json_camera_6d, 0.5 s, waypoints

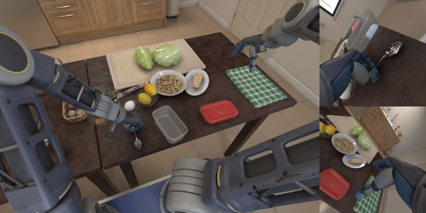R 290 -159 607, 0 62 79, -34 -74 58, 81, tips 13 -10 103, 18 89 104, 3 90 105, -11 90 102. L -110 101 749, -5 63 78, -94 24 -25, 0, tips 14 -31 89, 16 -47 91, 5 -37 56, -8 -35 50. Camera 1435, 0 -62 -79
{"right": {"position": [0.290, -0.159, 0.607], "rotation": [-0.942, 0.264, -0.208, -0.336, -0.740, 0.583], "gripper": 0.081, "thumb": [0.013, -0.010, 0.103], "index": [0.018, 0.089, 0.104], "middle": [0.003, 0.090, 0.105], "ring": [-0.011, 0.090, 0.102]}, "left": {"position": [-0.110, 0.101, 0.749], "rotation": [0.340, 0.739, -0.581, -0.939, 0.237, -0.248], "gripper": 0.000, "thumb": [0.014, -0.031, 0.089], "index": [0.016, -0.047, 0.091], "middle": [0.005, -0.037, 0.056], "ring": [-0.008, -0.035, 0.050]}}

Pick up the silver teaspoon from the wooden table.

{"right": {"position": [0.291, -0.158, 0.608], "rotation": [-0.942, 0.265, -0.207, -0.336, -0.740, 0.582], "gripper": 0.081, "thumb": [0.013, -0.010, 0.103], "index": [0.018, 0.089, 0.104], "middle": [0.003, 0.090, 0.105], "ring": [-0.011, 0.090, 0.102]}, "left": {"position": [-0.110, 0.088, 0.732], "rotation": [0.331, 0.745, -0.580, -0.942, 0.224, -0.249], "gripper": 0.000, "thumb": [0.015, -0.033, 0.089], "index": [0.015, -0.045, 0.090], "middle": [0.005, -0.037, 0.056], "ring": [-0.008, -0.035, 0.049]}}
